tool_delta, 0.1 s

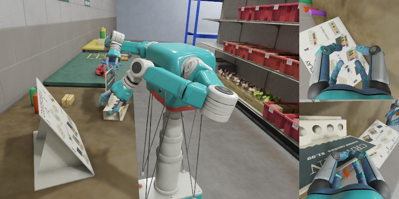R -194 292 1193, -7 78 -62, -74 -46 -49, 0, tips 0 -6 123, 7 0 122, 0 8 123, -8 0 122. L -145 341 829, -60 78 18, 73 44 52, 47, tips 0 30 123, 31 0 123, 0 -30 123, -30 0 123. Base. Camera 523, 2 35 94, 100 -5 0

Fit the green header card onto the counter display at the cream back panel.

R497498504501500500499t500529475i464500462m500462462r537500464 L500500500500500500501t500500501i500500500m500499500r499500500 B500500500
